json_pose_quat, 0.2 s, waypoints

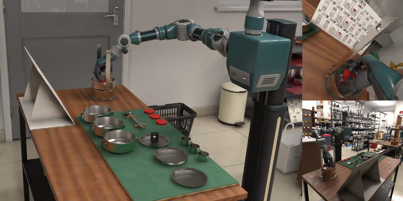R 480 -619 105, 1 0 -100, 99 -13 1, 14, tips 16 33 123, 23 63 124, 6 63 124, -10 40 65, -21 39 58. Base. Camera 1129 1318 737, -41 -85 -34, -91 41 5
{"arm": {"position": [0.480, -0.619, 0.105], "rotation": [0.005, 0.751, 0.660, 0.003], "gripper": 0.014, "thumb": [0.016, 0.033, 0.123], "index": [0.023, 0.063, 0.124], "middle": [0.006, 0.063, 0.124], "ring": [-0.010, 0.040, 0.065], "little": [-0.021, 0.039, 0.058]}, "base": [0.000, 0.000, 0.000]}

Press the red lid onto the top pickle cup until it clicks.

{"arm": {"position": [0.480, -0.618, 0.098], "gripper": 0.022, "thumb": [0.015, 0.029, 0.125], "index": [0.024, 0.066, 0.125], "middle": [0.006, 0.066, 0.125], "ring": [-0.010, 0.040, 0.067], "little": [-0.021, 0.039, 0.059]}}
